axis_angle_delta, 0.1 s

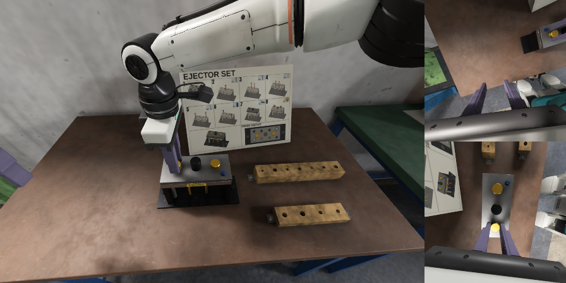R 426 94 153, 0 0 -100, -100 3 0, 25. L 318 356 259, 0 0 -100, -10 -100 0, 50. Base. Camera 152 0 506, 71 0 -71, 0 -100 0

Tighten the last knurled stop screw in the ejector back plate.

right position: 0.0 0.0 0.1; gripper: 4.0
left position: 0.0 0.0 0.0; gripper: 5.1
base: 0.0 0.0 0.0
